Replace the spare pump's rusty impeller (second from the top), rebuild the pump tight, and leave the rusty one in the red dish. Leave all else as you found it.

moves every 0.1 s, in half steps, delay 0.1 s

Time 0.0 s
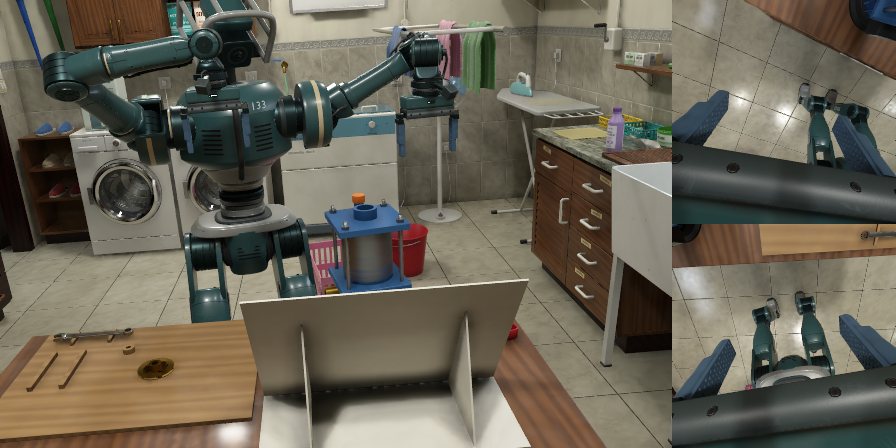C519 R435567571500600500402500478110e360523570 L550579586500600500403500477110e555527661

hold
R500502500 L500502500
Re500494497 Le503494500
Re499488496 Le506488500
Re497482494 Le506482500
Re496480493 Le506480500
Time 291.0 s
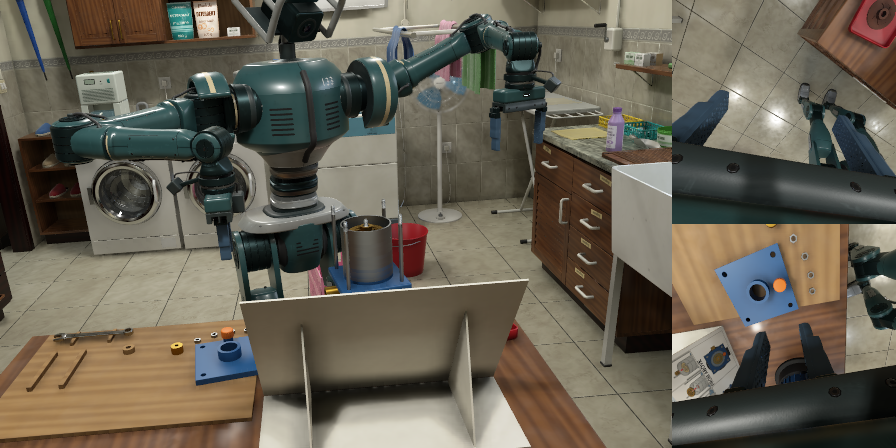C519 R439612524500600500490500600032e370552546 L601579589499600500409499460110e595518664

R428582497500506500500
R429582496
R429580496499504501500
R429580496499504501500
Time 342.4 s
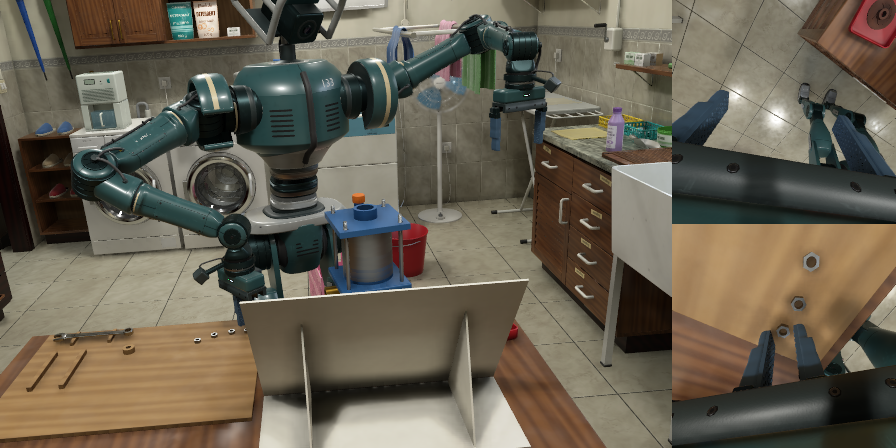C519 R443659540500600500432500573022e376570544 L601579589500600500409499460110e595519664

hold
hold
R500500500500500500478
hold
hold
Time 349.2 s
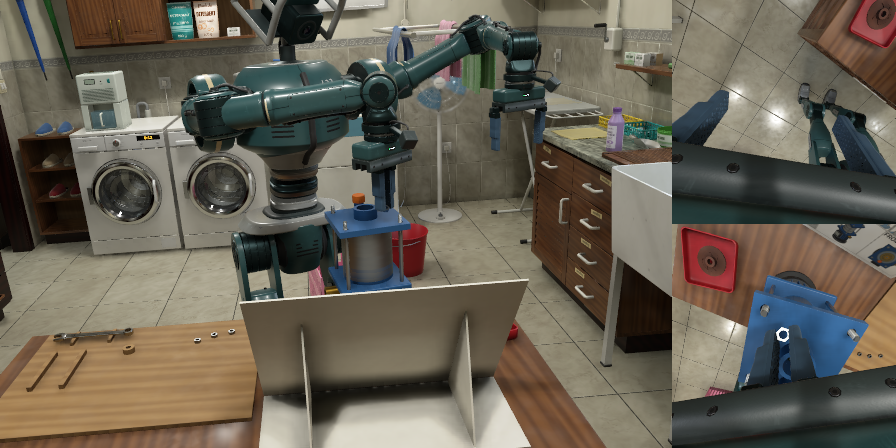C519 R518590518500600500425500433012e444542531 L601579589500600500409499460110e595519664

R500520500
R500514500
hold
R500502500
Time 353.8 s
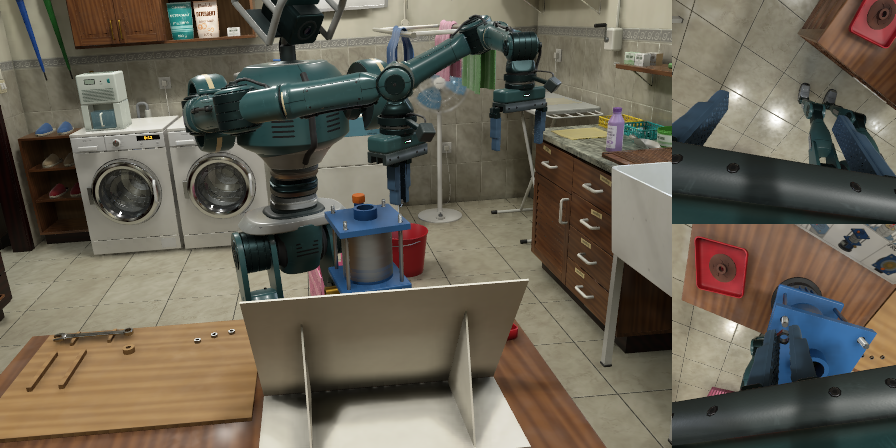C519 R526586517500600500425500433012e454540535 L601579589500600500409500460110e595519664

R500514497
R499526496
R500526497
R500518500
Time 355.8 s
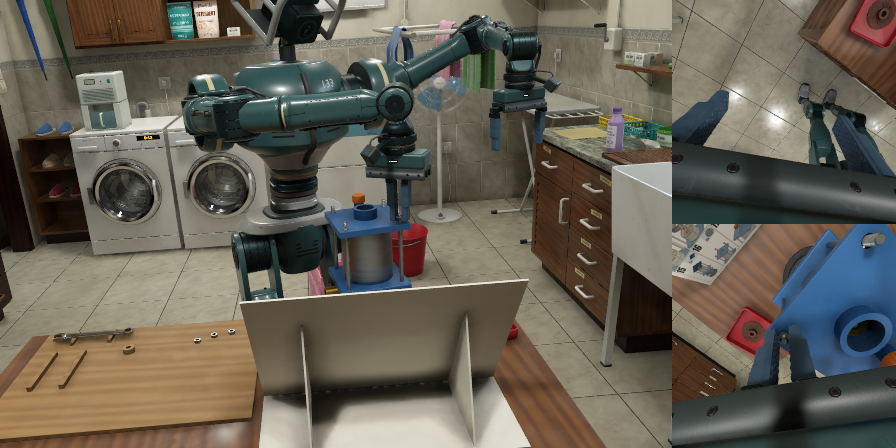C519 R525595516500600500415500552012e453544534 L601579589500600500409499460110e595519664

R500504500501614501500
R500504500501610501500
R500502500501612501500
R500502500501612501500
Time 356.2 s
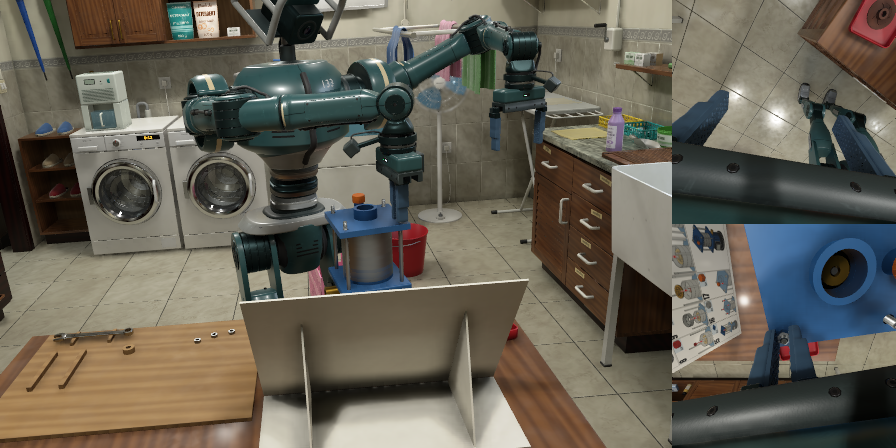C519 R525595516500600500482500598012e453543534 L601579589500600500409499460110e595519664

R500502500501610501500
R501502499501610501500
R501502499501612501500
R501502499501612501500
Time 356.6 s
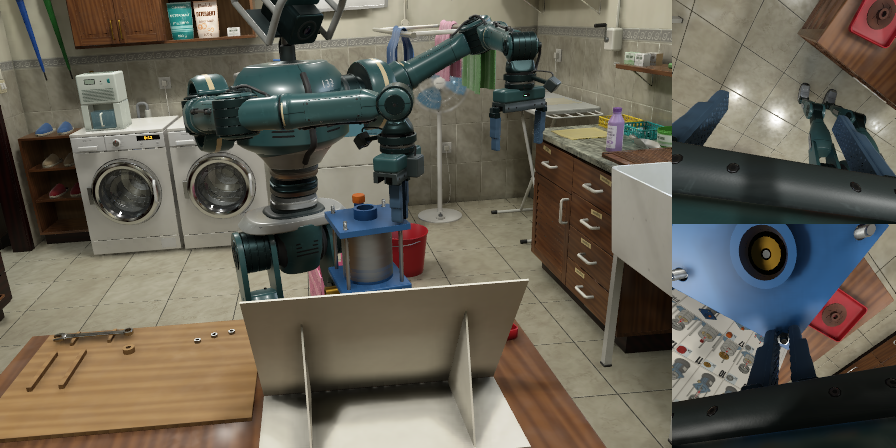C519 R525595516500600500560500580012e453543534 L601579589500600500409500460110e595519664

R501502499501610501500
R501502499501610501500
R501502499501612501500
R501502499501612501500
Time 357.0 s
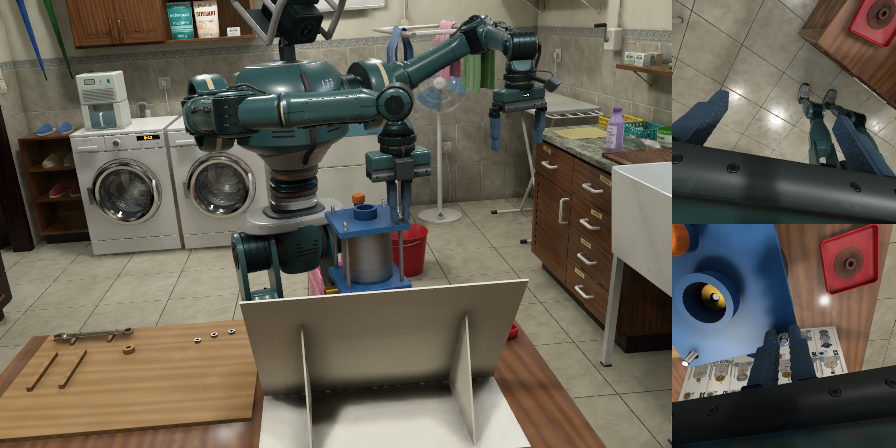C519 R525595516501600500600499509012e453542534 L601579589500600500409500460110e595519664

R501502499500610503500
R501502499500610503500
R500502500500612500500
R500502500500612500500
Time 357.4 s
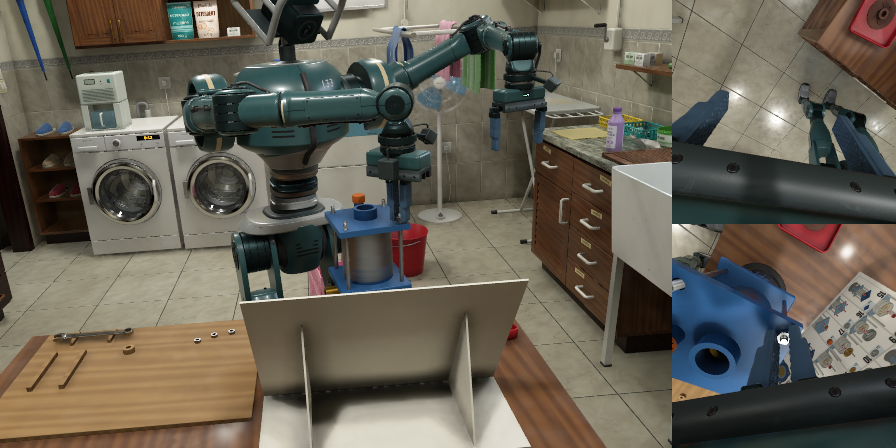C519 R526595516500600500574500433012e453541534 L601579589500600500409500460110e595519664

R500502500501604501500
R500502500501566501500
hold
hold
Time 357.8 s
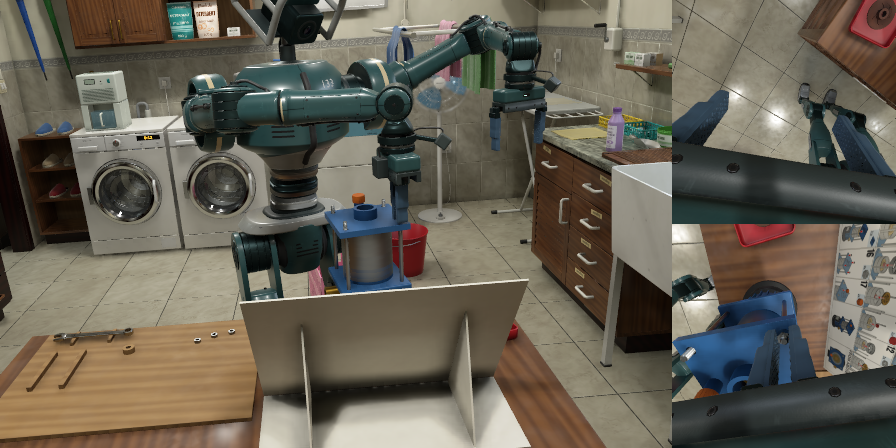C519 R526595516501600499523499403012e452540534 L601579589500600500409499460110e595519664

hold
R500502500500476500510
R500502500500448500507
R500500500500420500500
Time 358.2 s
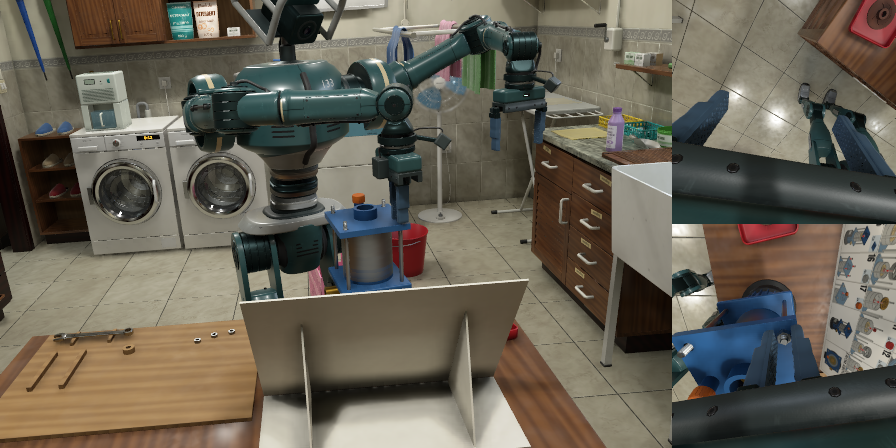C519 R526595516501600499534499406019e452541534 L601579589500600500409499460110e595519664

R500500500500400500500
R500500500500388500500
R500500500499388499500
R500500500499390499500
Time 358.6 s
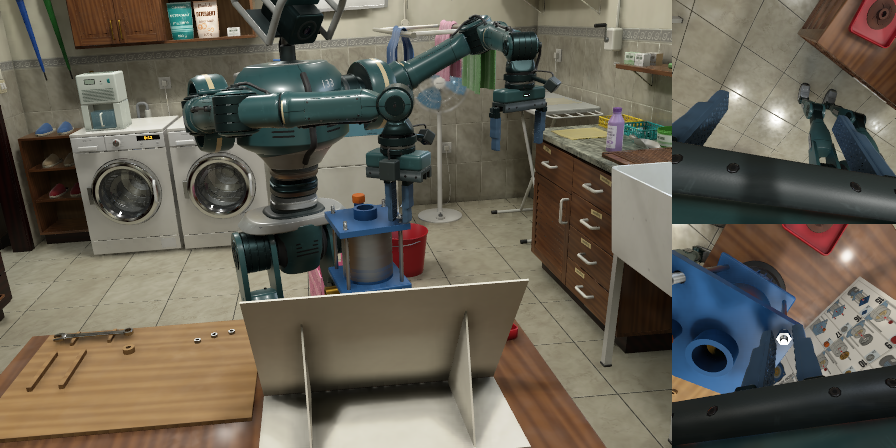C519 R526595516500600500589500455019e453542534 L601579589500600500409499460110e595519664

R500500500500390500500
R500500500500388500500
R500500500500388497500
R500500500500386497500
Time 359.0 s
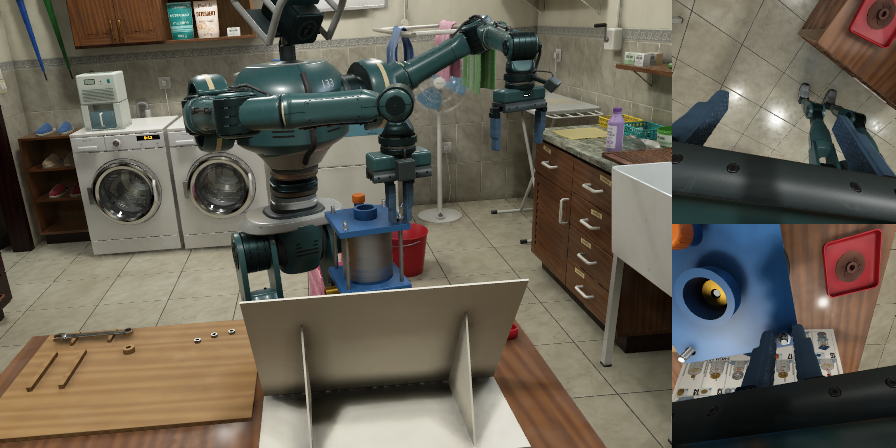C519 R526595516500600500594500535019e453543534 L601579589500600500409499460110e595519664

R500500500499388499500
R500500500499390499500
R500500500500388500500
R500500500500388500500
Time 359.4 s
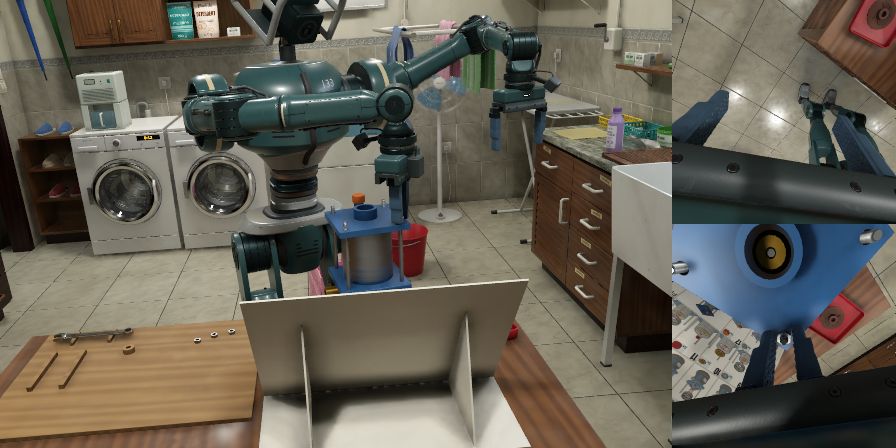C519 R525595516500600500537500593019e453543534 L601579589500600500409499460110e595519664

R500500500499388499500
R500500500499390499500
R500500500500388500500
R500500500500388500500
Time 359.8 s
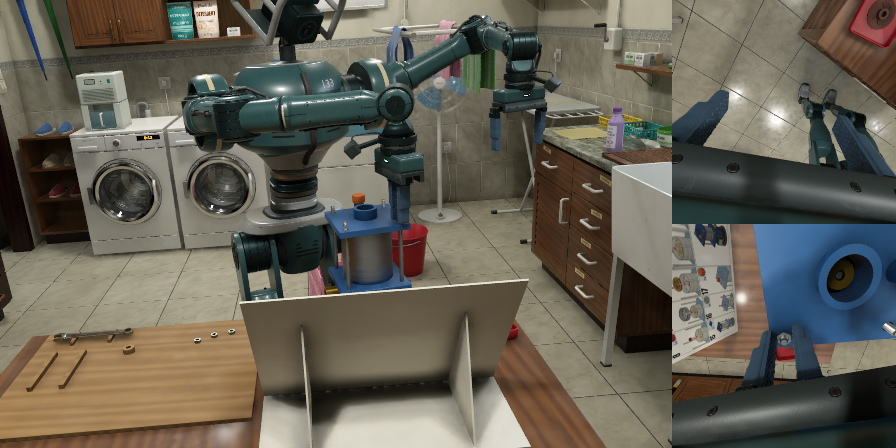C519 R525595516500600500456500590019e453544534 L601579589500600500409500460110e595519664

R501500499500388497500
R499500499500390497500
R500500500500390500500
R500500500500388500500
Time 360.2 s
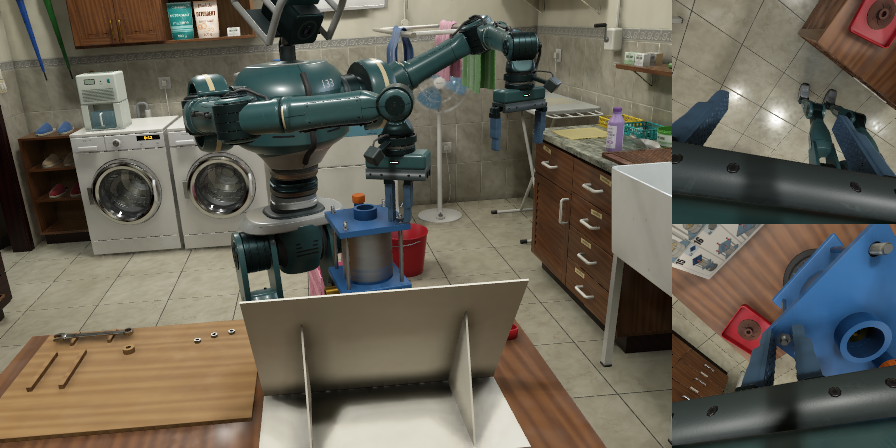C519 R525595516500600500404500527019e453545534 L601579589500600500409500460110e595519664

R501500501499388499500
R500500500499388499500
R500498500500398500500
R500500500500434500500
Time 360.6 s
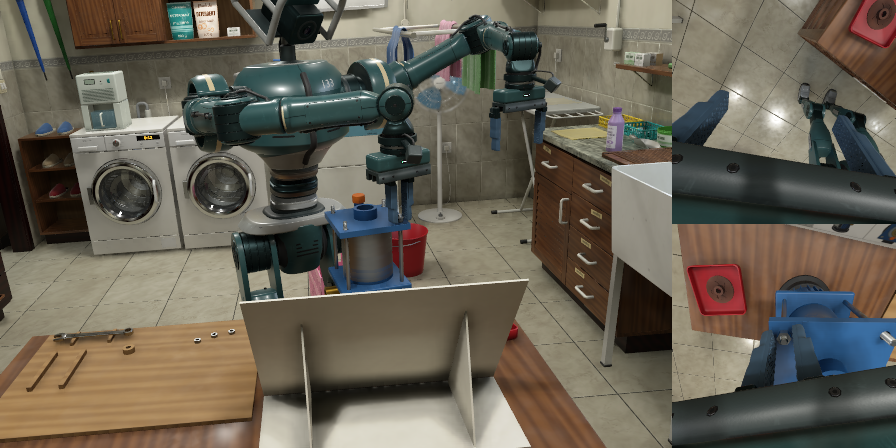C519 R525595516500600500415500447019e453545534 L601579589500600500409500460110e595519664

R500500500
hold
R500500500500500500500
R500500500
hold
R500500500500504500481
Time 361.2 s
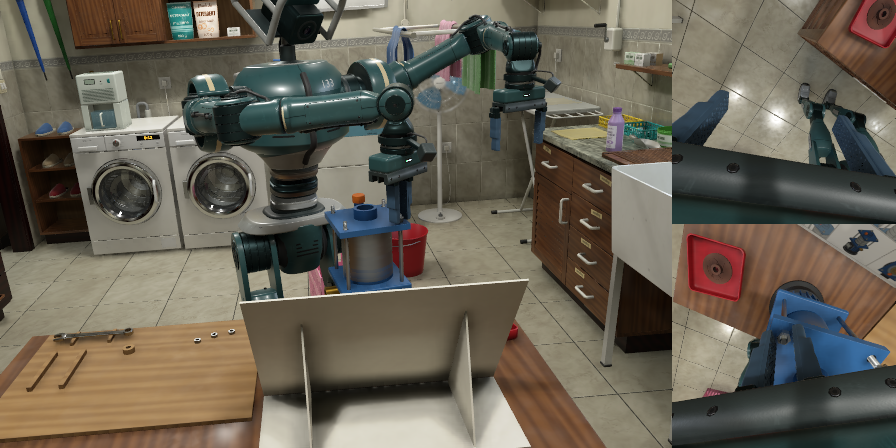C519 R526595516500600500427500431019e453545534 L601579589500600500409499460110e595519664

R500500500500524500500
R500500500500550500500
R500500500500580500500
R500500500501600501500
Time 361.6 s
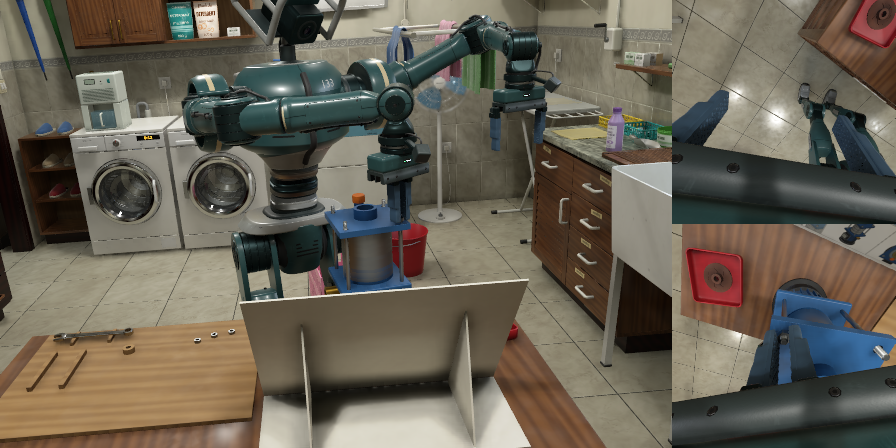C519 R526595516500600500416500446012e453545534 L601579589500600500409499460110e595519664

R500500500501608501500
R500500500501610501500
R500500500501610501500
R500500500500612503500
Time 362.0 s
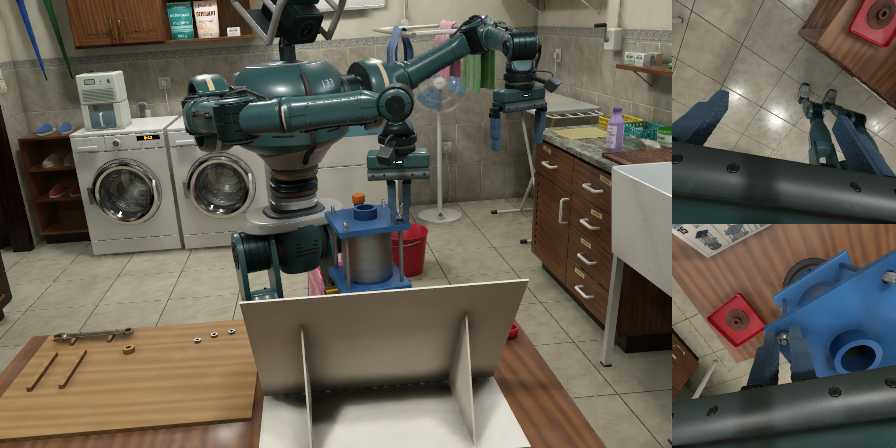C519 R526595516500600500402500521012e453545534 L601579589500600500409500460110e595519664

R500500500500612503500
R500500500501612501500
R500500500501612501500
R500500500501610501500
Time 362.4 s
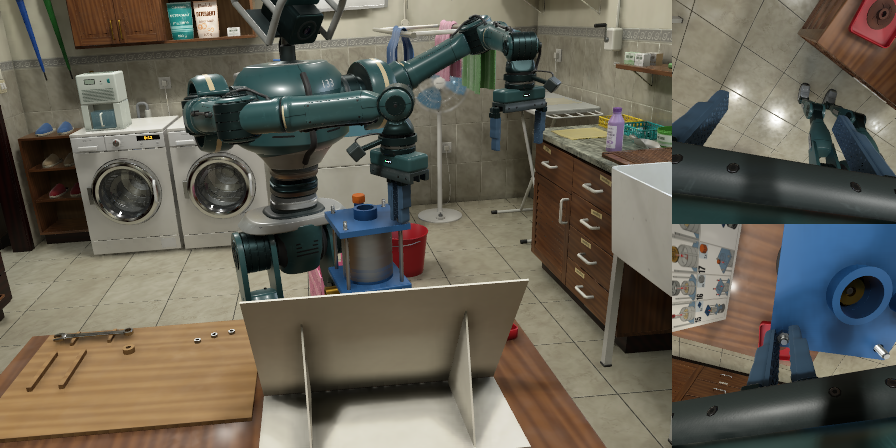C519 R525595516500600500451500587012e453544534 L601579589500600500409500460110e595519664

R500500500501610501500
R500500500501610501500
R500500500501612501500e503492500
R500500500501612501500
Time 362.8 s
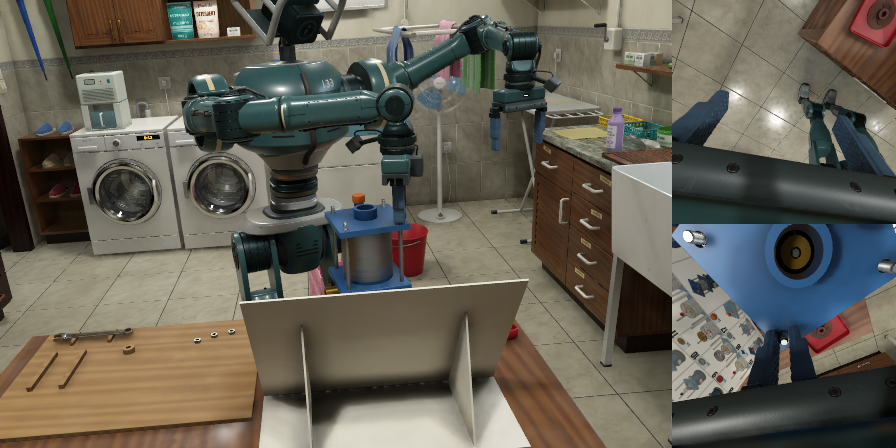C519 R525595516500600500531500595012e453544534 L601579589500600500409500460110e595519664

R501500499501612501500
R501500499501612501500
R501500499500610503500
R501500499500610503500
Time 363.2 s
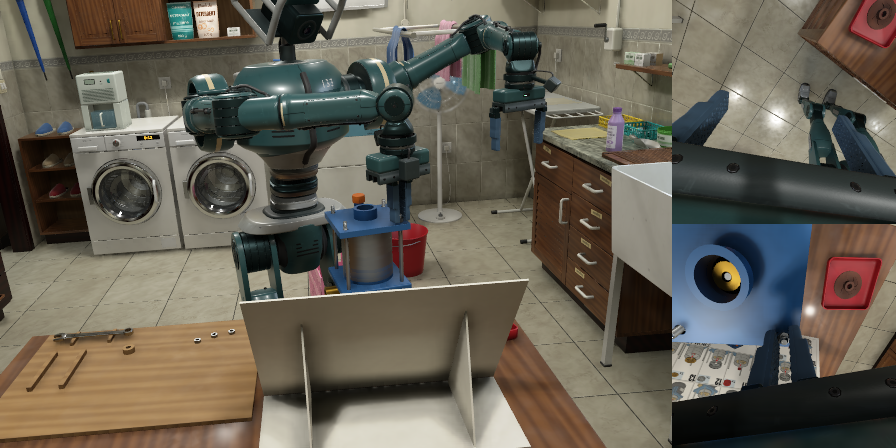C519 R525595516501600500592499539012e453543534 L601579589500600500409500460110e595519664

R500500500501612501500
R500500500500610500500
R500500500501610501500
R501500499501612501500
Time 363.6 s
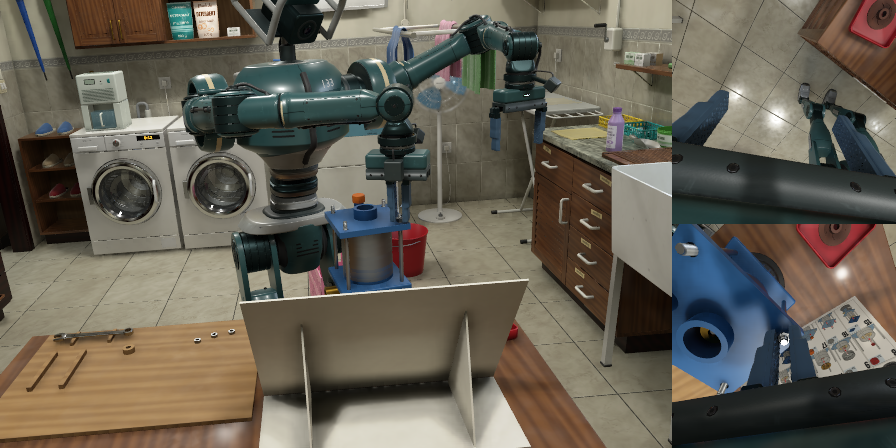C519 R526595516501600500591499459012e452542534 L601579589500600500409499460110e595519664

R501500499500610503500
R500500500500604503500
R500500500500566500500
R500500500500522500500
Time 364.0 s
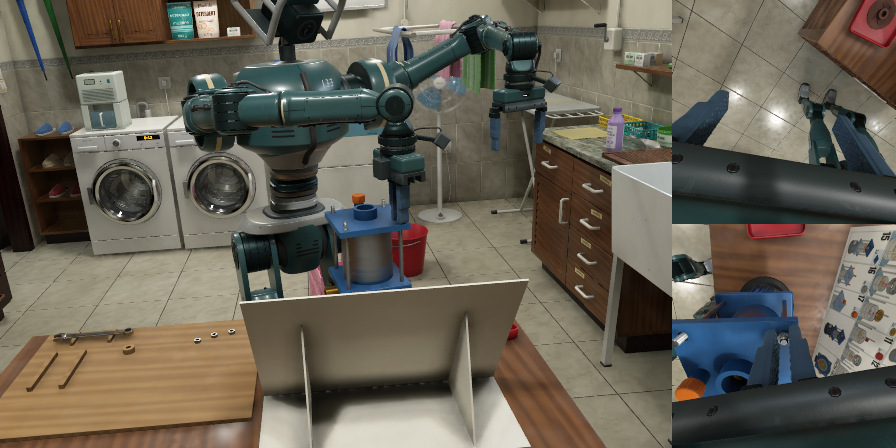C519 R526595516500600500532500405012e453541534 L601579589500600500409499460110e595519664

hold
R500500500500500500500
R500500500500496500510
R500500500500476500507
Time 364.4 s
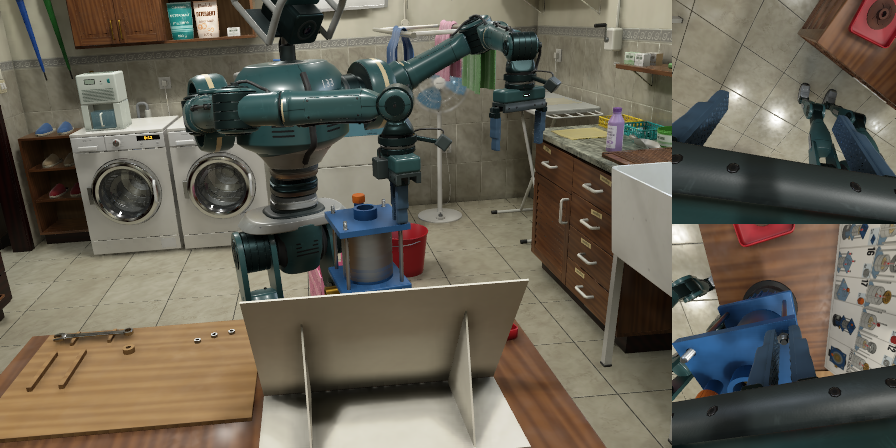C519 R526595516500600500523499403012e453541534 L601579589500600500409499460110e595519664

R500500500500450500500
R500500500500422500500
R500500500500400500500
R500500500499390499500
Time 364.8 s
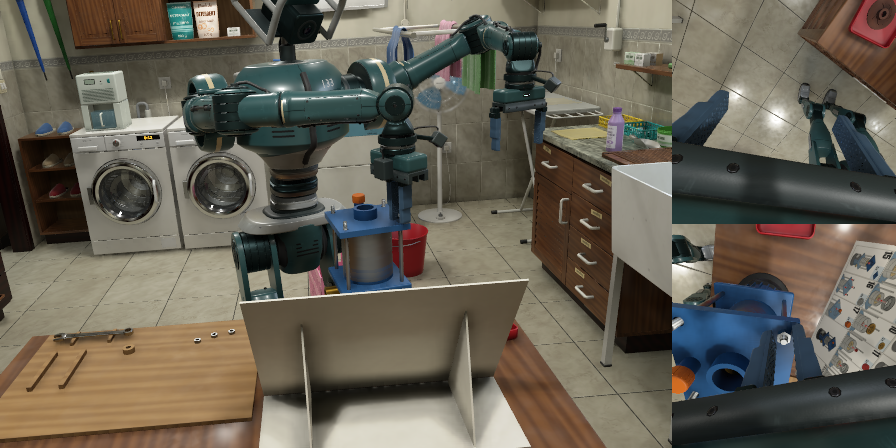C519 R526595516500600500563500423019e453541534 L601579589500600500409499460110e595519664

R500500500500390497500
R500500500500388500500
R500500500500390500500
R501500501499388499500
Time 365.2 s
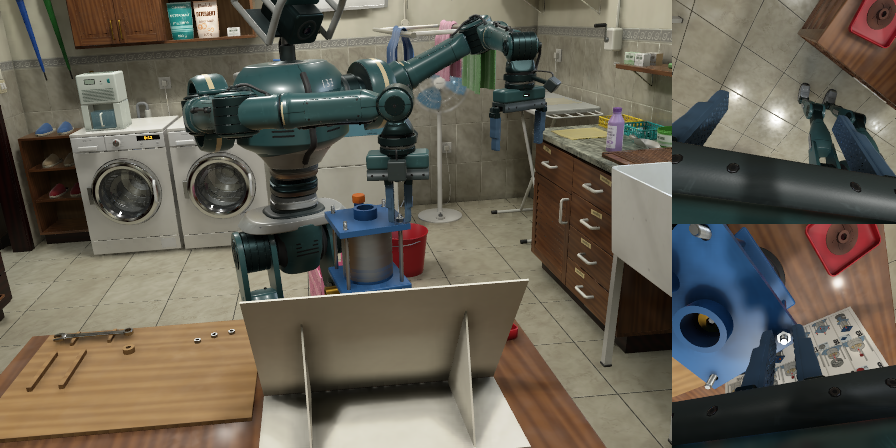C519 R526595516500600500600500495019e453542534 L601579589500600500409500460110e595519664

R500500500499388499500
R499500499499390499500
R500500500501388499500
R500500500500388500500
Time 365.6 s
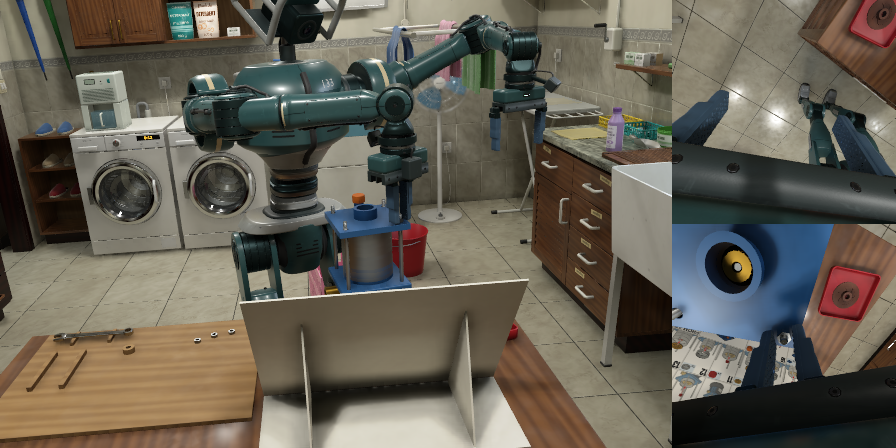C519 R525595516500600500571500570019e453543534 L601579589500600500409499460110e595519664

R500500500499388499500
R500500500499390499500
R500500500500388500500
R500500500500390500500
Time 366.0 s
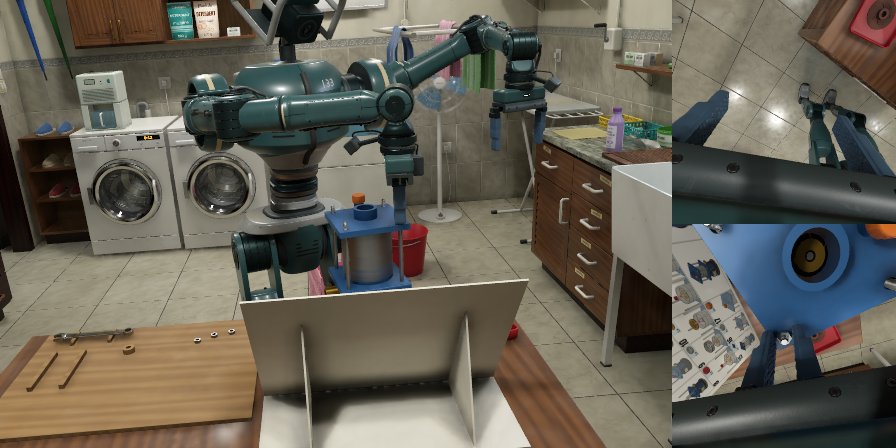C519 R525595516500600500495500600019e453544534 L601579589500600500409500460110e595519664

R500500500501388499500
R500500500501388499500
R500500500499390499500
R500500500499390499500
